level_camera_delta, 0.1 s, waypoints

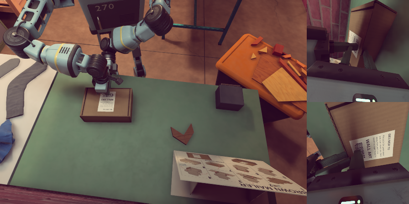R -216 812 469, 0 100 -2, -2 -2 -100, 0. L -217 809 509, -1 40 -92, 1 92 40, 34. Base. Camera 899, 2 89 46, 100 -2 0

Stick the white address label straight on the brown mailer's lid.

R500497502502498501500 L509488505500500499506 B500500500
